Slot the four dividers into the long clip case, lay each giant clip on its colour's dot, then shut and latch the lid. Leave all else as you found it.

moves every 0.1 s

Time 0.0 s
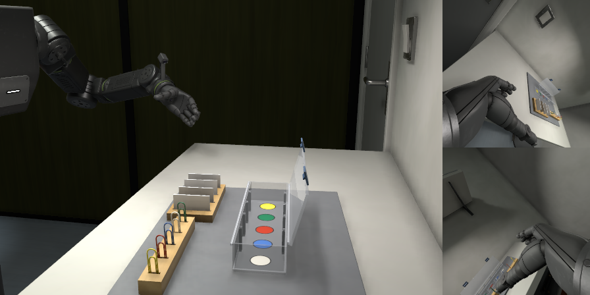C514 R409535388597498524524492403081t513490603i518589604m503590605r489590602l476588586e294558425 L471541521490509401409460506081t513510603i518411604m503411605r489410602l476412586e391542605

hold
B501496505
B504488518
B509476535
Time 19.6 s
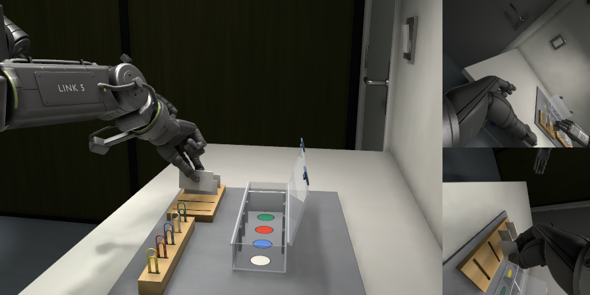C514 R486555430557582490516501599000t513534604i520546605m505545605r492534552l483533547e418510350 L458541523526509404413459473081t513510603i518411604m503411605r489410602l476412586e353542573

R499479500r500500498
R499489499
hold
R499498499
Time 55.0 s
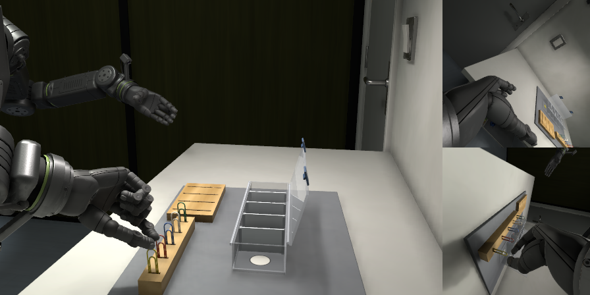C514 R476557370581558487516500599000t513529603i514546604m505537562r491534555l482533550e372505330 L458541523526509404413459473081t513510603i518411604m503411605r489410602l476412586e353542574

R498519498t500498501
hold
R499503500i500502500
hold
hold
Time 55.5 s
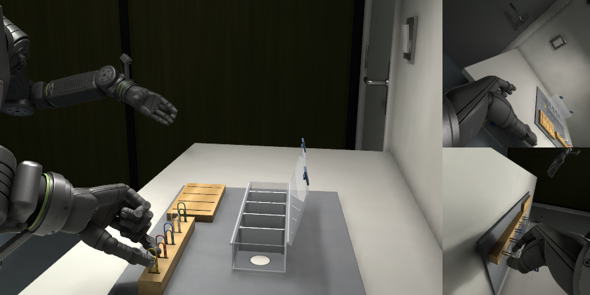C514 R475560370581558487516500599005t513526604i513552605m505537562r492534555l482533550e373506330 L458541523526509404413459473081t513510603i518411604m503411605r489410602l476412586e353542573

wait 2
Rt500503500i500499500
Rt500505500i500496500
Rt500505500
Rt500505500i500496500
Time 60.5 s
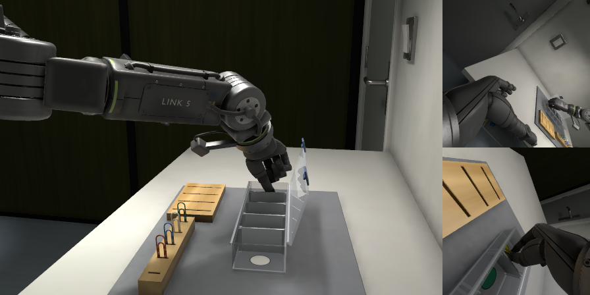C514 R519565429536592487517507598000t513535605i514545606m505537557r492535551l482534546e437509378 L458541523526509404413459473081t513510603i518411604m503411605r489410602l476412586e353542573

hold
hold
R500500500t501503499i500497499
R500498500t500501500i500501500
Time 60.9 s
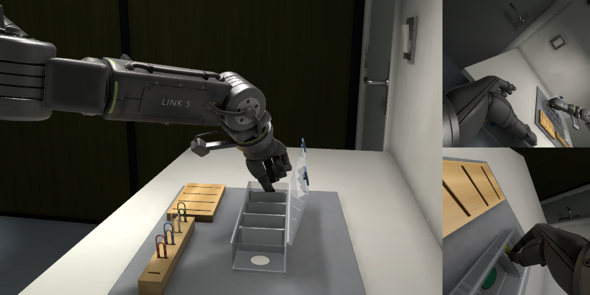C514 R519565429536592487517507598000t513534605i514544606m505537557r492535551l482534546e437509378 L458541523526509404413459473081t513510603i518411604m503411605r489410602l476412586e353542573

R499497500t500499500
R499495500t500499500i500502500
R499493500t500498500i500502500e501494501
R499490500t500497500i499504500e501491501
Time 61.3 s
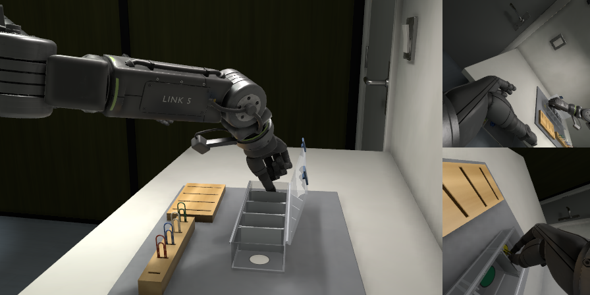C514 R519564429536592487517508598000t513532605i514546606m505537557r492535551l482534546e437509378 L458541523526509404413459473081t513510603i518411604m503411605r489410602l476412586e353542573

R499483500t500493500i499509500m500500502r500500502l500500501
R498475499t500494499i498509499m500500503r500499502
R493466493500500498500i498509499m500499503r500499503l500500501
R486461485500500495500i499503500m500500502l500500501
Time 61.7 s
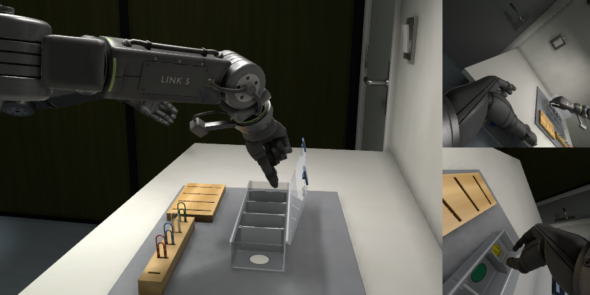C514 R519556428537592487517508598007t512526604i513556604m505536560r492534554l482534547e437504377 L458541523526509404413459473081t513510603i518411604m503411605r489410602l476412586e353542573

R473469469500499490500i500499501m500500502l500500501
R461481454500499486500i500497501r500500501l500500501e459485434
R451492444500499482500l500500501e445490426
R446498440500499481500l500500501
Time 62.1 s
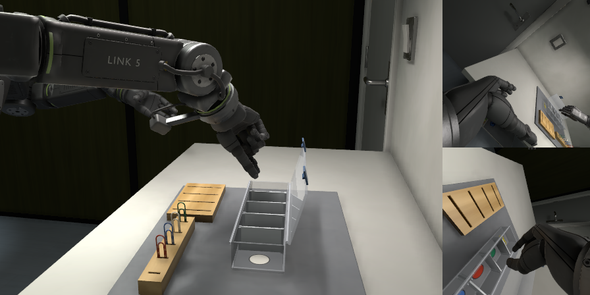C514 R508549414551585486518505598006t513526604i513553606m505536562r492534555l482534549e426498358 L458541523526509404413459473081t513510603i518411604m503411605r489410602l476412586e353542573

R444501440499499481500r500500501l500499502
R444501440499498481500
R445501440499498481500
R446502441499499481500
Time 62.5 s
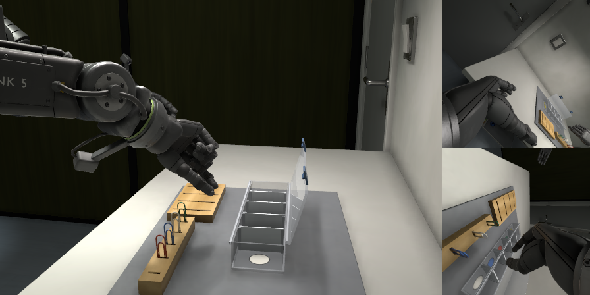C514 R491549395569571486517503599006t513526604i513553606m505536562r492533556l482533550e402500338 L458541523526509404413459473081t513510603i518411604m503411605r489410602l476412586e353542573

R450505445499499482500
R457510452499499484500
R469518466499499489500
R482525479500500493500
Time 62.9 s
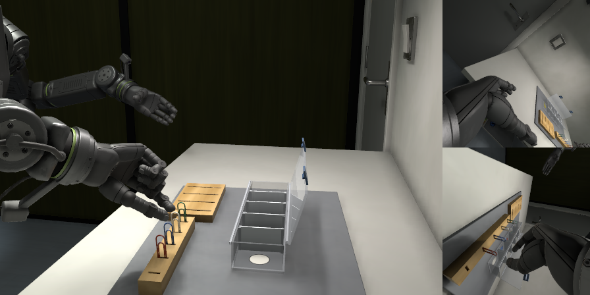C514 R478552381580559487516500599006t513526604i513553606m505536562r492534556l482533550e379504330 L458541523526509404413460473081t513510603i518411604m503411605r489410602l476412586e353542573

R492528490
R497526496
R498518499
hold
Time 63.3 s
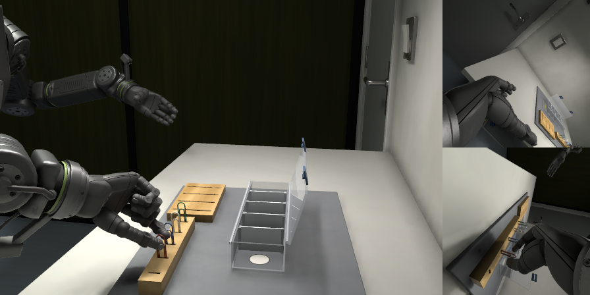C514 R477560379581557487516500599006t513526604i513553606m505536562r492534556l482533550e378506330 L458541523526509404413459473081t513510603i518411604m503411605r489410602l476412586e353542574

R499503500
hold
hold
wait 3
R499499501
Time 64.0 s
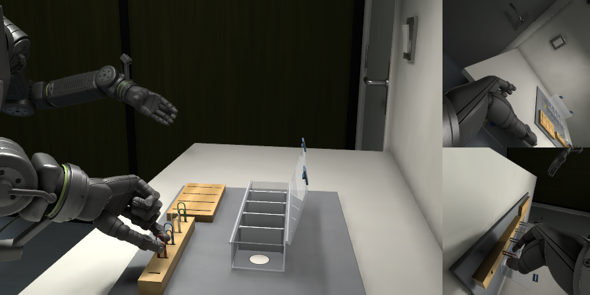C514 R477561379581557487516500599006t513526604i513553606m505536562r492534556l482533550e378506330 L458541523526509404413459473081t513510603i518411604m503411605r489410602l476412586e353542573

hold
hold
hold
hold
Rt500504500i501494500
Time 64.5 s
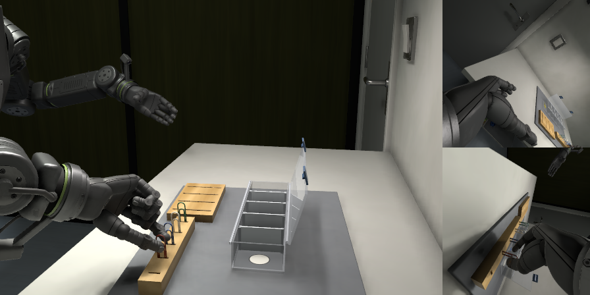C514 R477560379581557487516500599006t513526604i513553606m505536562r492534556l482533550e378506330 L458541523526509404413459473081t513510603i518411604m503411605r489410602l476412586e353542573

hold
Rt500504500i501493499
Rt500504500i501494499
Ri501495499
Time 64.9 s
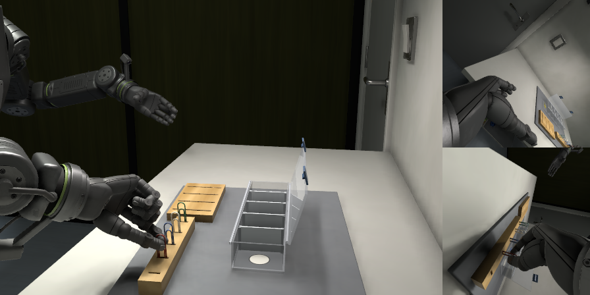C514 R477560379581557487516500599000t513531604i514544605m505536562r492534556l482533550e378506330 L458541523526509404413459473081t513510603i518411604m503411605r489410602l476412586e353542573

Rt500504500i500497500
Rt500501500i500499500
Rt500504499i500497499m500500499r500500499l500500499
R499495501m500500498r500500498l501500498
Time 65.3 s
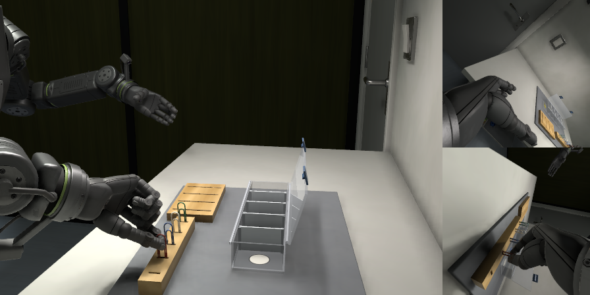C514 R477560379581557487516500599000t512532604i514543605m505536562r492534555l482533550e378506330 L458541523526509404413459473081t513510603i518411604m503411605r489410602l476412586e353542573

R499489501t501505499i501495499m500500497r500500497
R499481500l501500498
R499475500m500500498r500500498
R501468502500500501500l500500498
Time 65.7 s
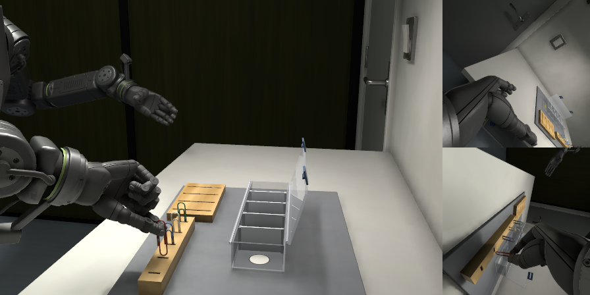C514 R477556379581557487516500599000t513532605i514543605m505536559r492533553l483533548e377505330 L458541523526509404413459473081t513510603i518411604m503411605r489410602l476412586e353542573

R505460505500500503500
R516462512500500507500e520488503 Le500500500
R531473523500501514500t500505498m500500499r499501499l500501500e545484510
R544486531501501519500
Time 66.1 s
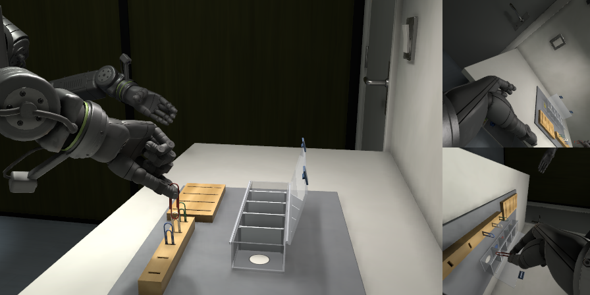C514 R483544384575565487516501599000t512532605i514543605m506536558r492534551l482533546e382502331 L458541523526509404413460473081t513510603i518411604m503411605r489410602l476412586e353542573

R552495537501501522500
R554498539501501523500
R554499540501501523500
R552500540501501523500
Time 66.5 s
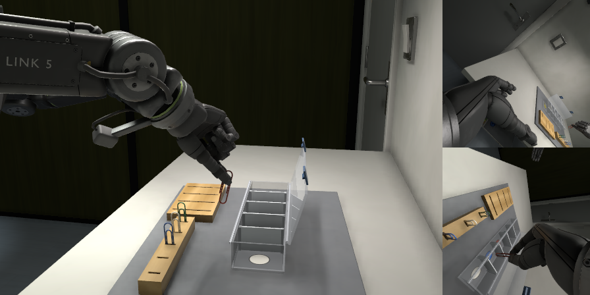C514 R500545395555582487517505598000t512533604i514543605m506536557r491534551l482534546e407497341 L458541523526509404413459473081t513510603i518411604m503411605r489410602l476412586e353542573

R550501538501501522500
R541505533501501518500e555499556
R528511523501501513500
R515514513500501507500
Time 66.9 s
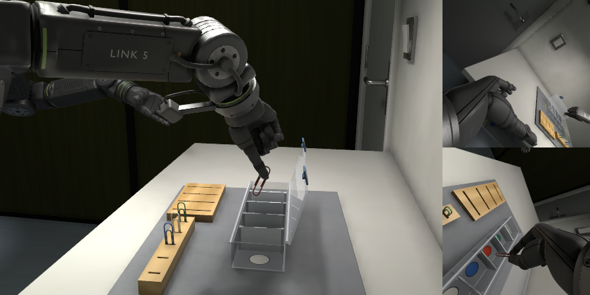C514 R513547406537592487516507598000t512533604i514543605m506536557r491534551l482534546e426497358 L458541523526509404413459473081t513510603i518411604m503411605r489410602l476412586e353542573

R506510505t502505499
R502505501
hold
hold
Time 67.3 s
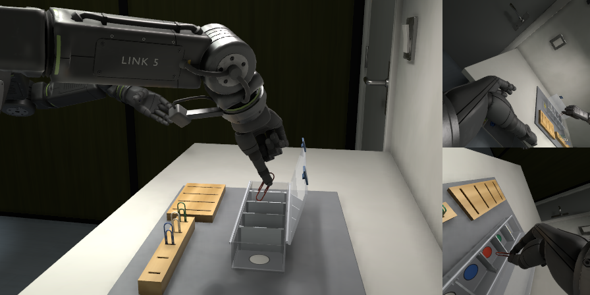C514 R514549406536592487517507598000t513533605i514543605m506536557r491534551l482534546e428498362 L458541523526509404413459473081t513510603i518411604m503411605r489410602l476412586e353542573

hold
R499510500
R498520501
R499529501
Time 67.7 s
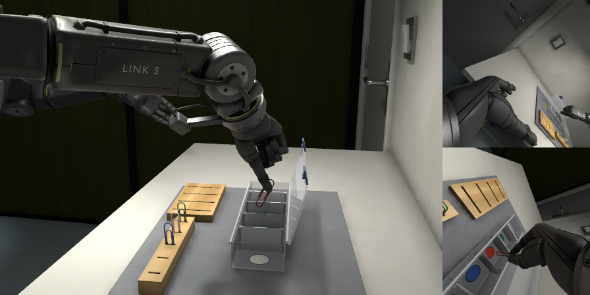C514 R514553407536592487517508598000t513533605i514543605m506536557r491534551l482534546e429500362 L458541523526509404413459473081t513510603i518411604m503411605r489410602l476412586e353542573

R500531501500501500500
R501528501
R502523500
R502519499
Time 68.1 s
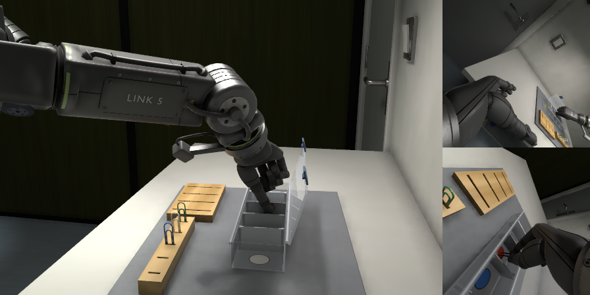C514 R515562407536592487518508598000t513533605i514543605m506536557r491534551l482534546e430505363 L458541523526509404413459473081t513510603i518411604m503411605r489410602l476412586e353542573

R502516499
R501511499
hold
hold
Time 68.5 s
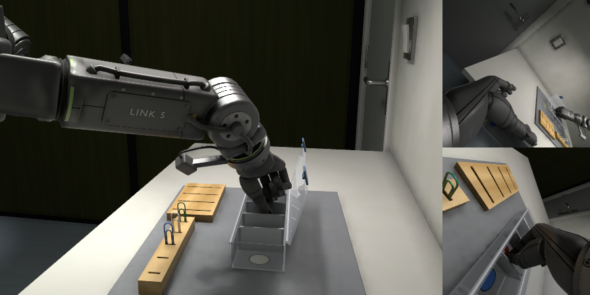C514 R515565407536592486518508598000t513533605i514543605m506536557r491534551l482534546e430507364 L458541523526509404413459473081t513510603i518411604m503411605r489410602l476412586e353542573

hold
hold
R499499500t500502499i500498499
R499497500t500499500i500501500
R499496500
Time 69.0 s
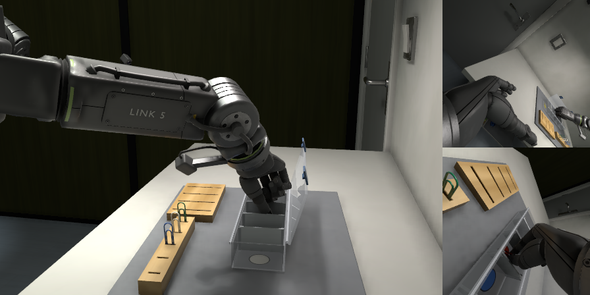C514 R515565407536592486518508598000t513531605i514542605m506536557r491534551l482534546e430507364 L458541523526509404413459473081t513510603i518411604m503411605r489410602l476412586e353542573

R499495500t501499500i500503501
R499493499t500499500i499504501
R499491499t500498500i499505501
R499484499t500494500i499510500m500500502r500500502l500500501e501489500
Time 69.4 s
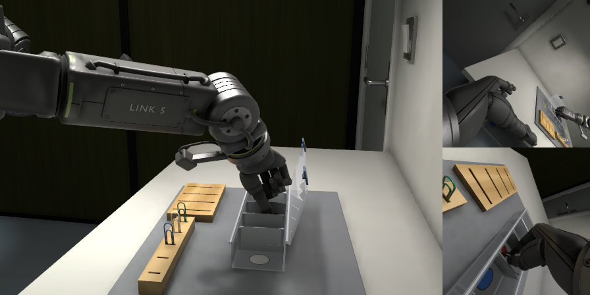C514 R516564407536592486518508598000t513530605i514544606m506536557r491534551l482534546e430507364 L458541523526509404413459473081t513510603i518411604m503411605r489410602l476412586e353542573

R498476499t500496500i499509500m500500503
R492466497500500497500m500500504r500499502l500500501
R483461493500499493500m500500502r500500502l500500501
R470468485500499487500t500501500m500500502l500500501
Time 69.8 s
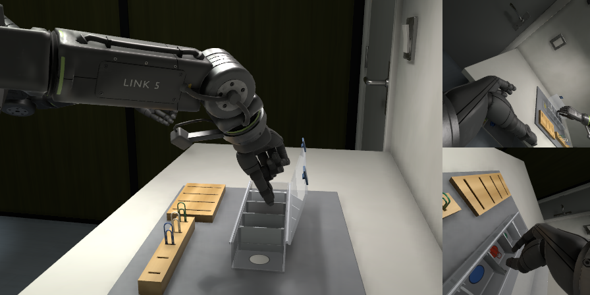C514 R514555406538591486518507598006t513525605i513552606m506536561r491534554l482534548e428501361 L458541523526509404413459473081t513510603i518411604m503411605r489410602l476412586e353542573

R458480479499499482500r500500502l500500501
R449492475499499479500l500500501e443491447
R445498475499498478500
R443501475500498477500
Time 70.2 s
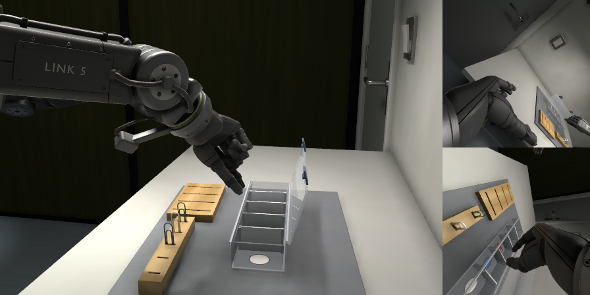C514 R501549398557581485518505598005t513526605i513553606m506536562r491534555l481534549e411497344 L458541523526509404413459473081t513510603i518411604m503411605r489410602l476412586e353542573

R444502476500498477500
R446505476500498478500
R450509479500498480500
R463518485500498485500
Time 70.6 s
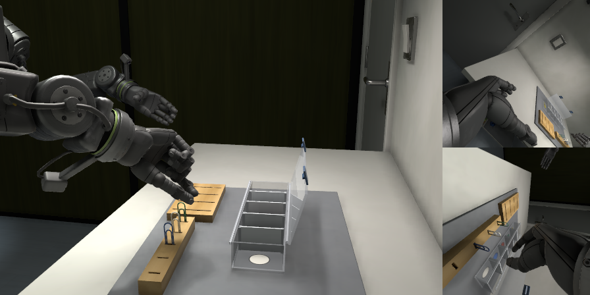C514 R484550391576564486517501598005t513526605i513553606m506536562r491534555l481534549e389502333 L458541523526509404413459473081t513510603i518411604m503411605r489410602l476412586e353542573

R477525491
R490528497500499496500
R496526499
R498518500
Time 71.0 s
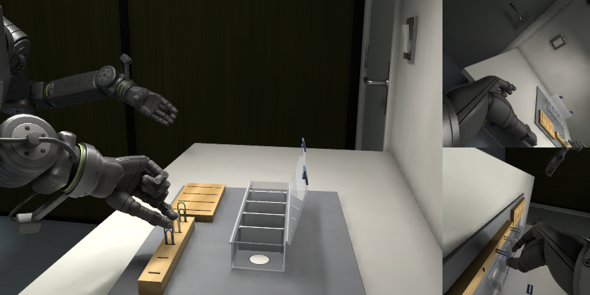C514 R479558389581558487516500599005t513526605i513553606m506536562r491534555l481534549e383507331 L458541523526509404413459473081t513510603i518411604m503411605r489410602l476412586e353542574

hold
hold
hold
hold
Rt500504500i500496500l501499501
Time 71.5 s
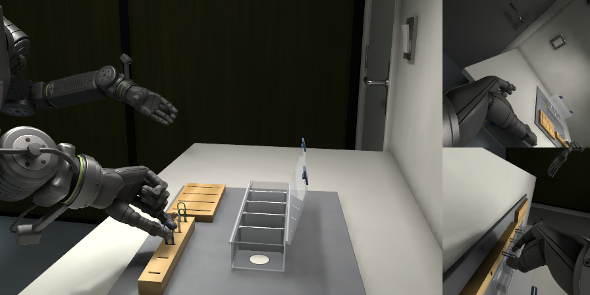C514 R478561388581557487516500599005t513526605i513553606m506536562r491534555l481534549e384508332 L458541523526509404413459473081t513510603i518411604m503411605r489410602l476412586e353542573

Rt500507500i500494500
Ri501494500
Rt500507499i501493499
R499498500t500503499i501496499
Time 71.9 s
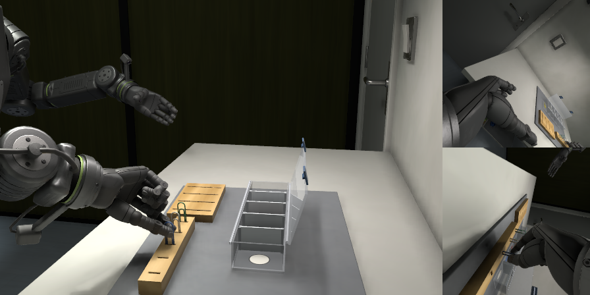C514 R478561388581557487516500599000t513532605i514546606m506536562r491534556l482533550e384508332 L458541523526509404413459473081t513510603i518411604m503411605r489410602l476412586e353542573

R499492500t500505498i500496498m500500498r500500498l500500499
R499486501l500500498
R499479501t500506498i500496499m500500497r500500497
R500474501l500500498
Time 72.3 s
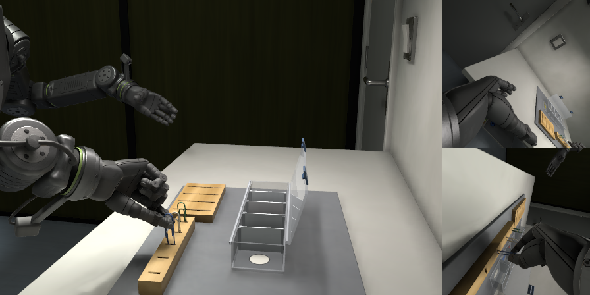C514 R478557389581558487516500599000t512534604i514545605m506536560r492533554l482533548e383506331 L458541523526509404413459473081t513510603i518411604m503411605r489410602l476412586e353542573

R503465500499500501500t501504499i501495499m500500498
R507460501500500504500m500500498r500501499l500501499
R519466504500501510500
R532479507501501516500e540477513
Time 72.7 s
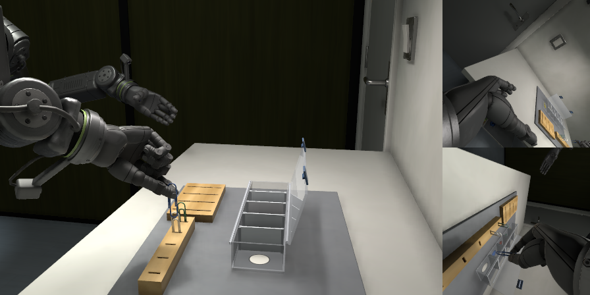C514 R480547388579559486517501599000t512534604i514544605m506536558r492534552l482534547e384501331 L458541523526509404413459473081t513510603i518411604m503411605r489410602l476412586e353542573

R542490509501501520500
R547496510501501522500
R548498511501501523500
R547498511501502523500
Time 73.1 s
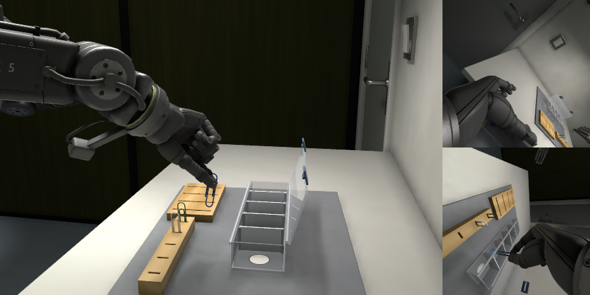C514 R495545391562577486517504598000t513534604i514544605m506536557r492534552l482534547e402495339 L458541523526509404413459473081t513510603i518411604m503411605r489410602l476412586e353542573

R546500511502502523500
R544502511502502522500
R534508510502501517500
R522513507501501511500
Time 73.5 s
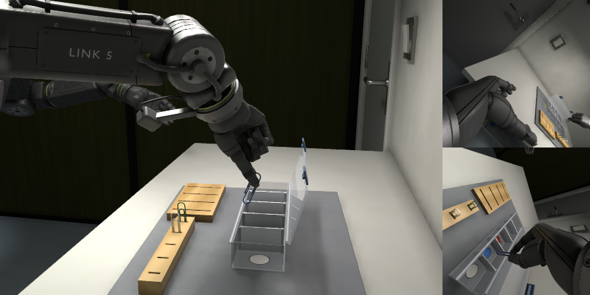C514 R509546395540591487517507598000t513534604i514544605m506536557r492534552l482534547e421496352 L458541523526509404413459473081t513510603i518411604m503411605r489410602l476412586e353542573

R511512503
R503507500500501502500
R500503499
Re502498502
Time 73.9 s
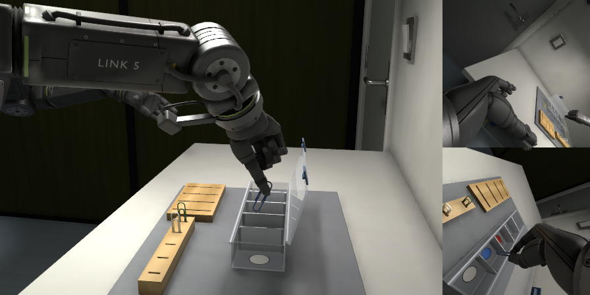C514 R512549395536592487518507598000t513534604i514544605m506536557r492534552l482534547e424498356 L458541523526509404413459473081t513510603i518411604m503411605r489410602l476412586e353542573

hold
hold
hold
hold
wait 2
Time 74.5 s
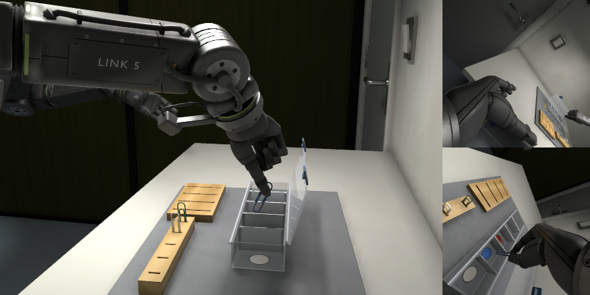C514 R512549395536592487518507598000t513534604i514544605m506536557r492534552l482534547e424497357 L458541523526509404413459473081t513510603i518411604m503411605r489410602l476412586e353542573

hold
R499499499
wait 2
R498510499
R498520500
R498529500
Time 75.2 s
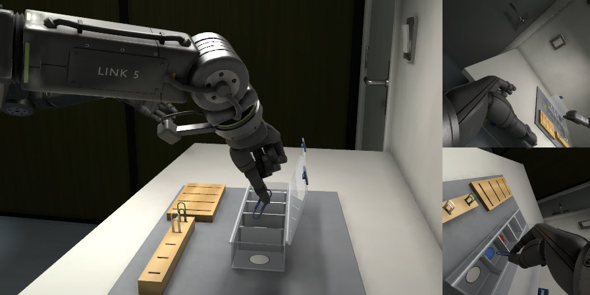C514 R512553395536592487518507598000t513534604i514544605m506536557r492534552l482534547e424498356 L458541523526509404413459473081t513510603i518411604m503411605r489410602l476412586e353542573

R500531499
R501528499
R502524499
R503519499
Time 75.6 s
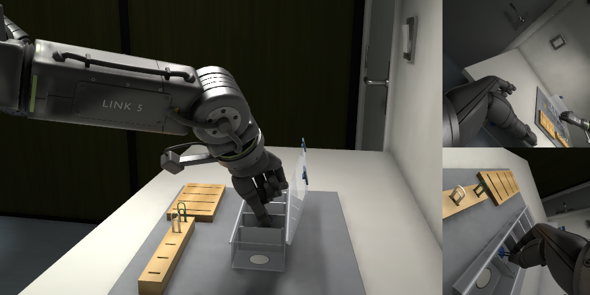C514 R512561395536592487518507598000t513534604i514544605m506536557r492534552l482534547e425503358 L458541523526509404413459473081t513510603i518411604m503411605r489410602l476412586e353542573

R503515499
R501510500
hold
R499502500
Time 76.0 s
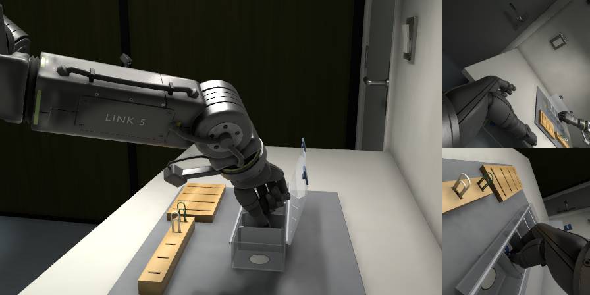C514 R513565395536592487518507598000t512534604i514543605m506536557r492534552l482534547e426506359 L458541523526509404413459473081t513510603i518411604m503411605r489410602l476412586e353542573

hold
hold
Rt501503499i500498499r500500499
R499498501t500501500i500499500e503495502
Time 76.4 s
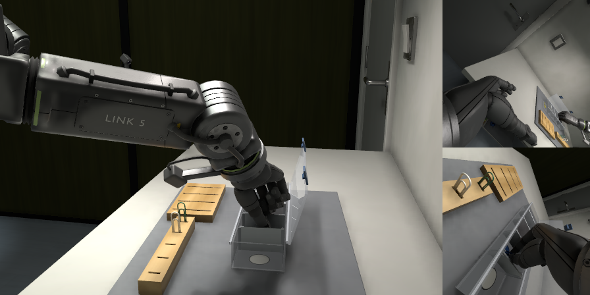C514 R513565395536592487518507598000t512533605i514543605m506536557r492534551l482534547e426506359 L458541523526509404413459473081t513510603i518411604m503411605r489410602l476412586e353542573

R499497501t500499500i500501500r500500501
R500495501t500499500i500501500r500500501
R499493500t500498500i500502500
R499490500t500498500i499503500
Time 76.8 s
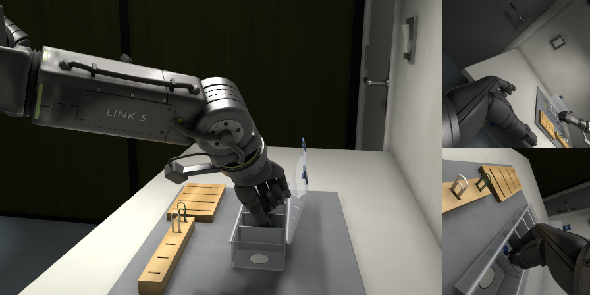C514 R513564395536592487518507598000t512531605i514544605m506536557r492534552l482534547e426505359 L458541523526509404413459473081t513510603i518411604m503411605r489410602l476412586e353542573

R499484499t500495500i499508500m500500501
R498476500i499508500m500500503r500500502l500500501
R492467500500500497500m500499503l500499502
R484462501499499493500t501498500m500500502l501499502
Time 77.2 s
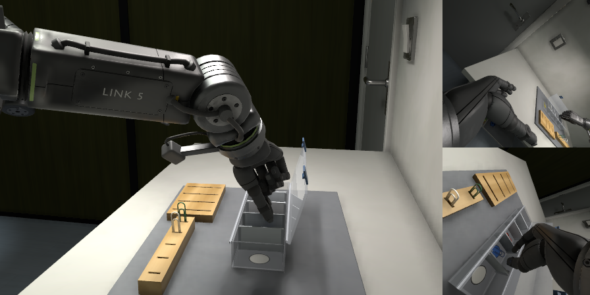C514 R512556395537592487518507598004t512527605i513552605m506536560r492534554l482533548e425501357 L458541523526509404413459473081t513510603i518411604m503411605r489410602l476412586e353542573

R472469501499499487500m500500502r500500502l501499502
R462480502499499482500e459484462
R454492502499499479500l500500501e453487461
R451497503499498478500
